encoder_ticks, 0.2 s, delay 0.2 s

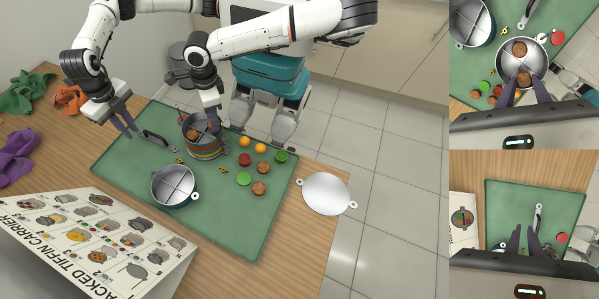R joints 110 31 -108 64 -71 91 -59, 579 -247 123, 0 0 -100, -100 0 0, 18. L joints 125 2 -115 86 -52 74 25, 426 -29 116, 0 1 -100, -70 -71 -1, 42. Torso joints 304. Base. Camera 782 253 679, -42 -30 -85, -47 88 -7
3303,2397,817,2775,1238,3086,1375,18,3468,2076,737,3024,1457,2888,2330,42,304,0,0,2048

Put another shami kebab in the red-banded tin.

3304,2397,817,2775,1238,3086,1375,18,3451,2067,713,3036,1445,2852,2337,40,304,0,0,2048
